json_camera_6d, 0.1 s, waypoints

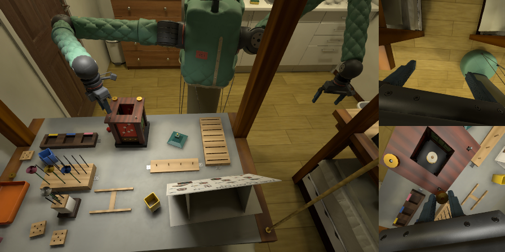R -375 -75 889, 8 70 71, 77 41 -49, 27. L 749 -136 1085, -3 63 78, -99 -10 4, 110. Base. Camera 937, 3 -63 -78
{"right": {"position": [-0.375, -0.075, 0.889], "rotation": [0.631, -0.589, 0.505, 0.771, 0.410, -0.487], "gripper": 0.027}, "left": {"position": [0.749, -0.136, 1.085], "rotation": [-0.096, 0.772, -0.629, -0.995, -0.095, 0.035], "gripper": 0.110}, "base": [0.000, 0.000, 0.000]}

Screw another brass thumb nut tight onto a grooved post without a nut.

{"right": {"position": [-0.375, -0.065, 0.904], "rotation": [0.631, -0.586, 0.508, 0.766, 0.372, -0.524], "gripper": 0.010}, "left": {"position": [0.749, -0.136, 1.085], "rotation": [-0.097, 0.773, -0.627, -0.995, -0.097, 0.034], "gripper": 0.110}, "base": [0.000, 0.001, 0.000]}
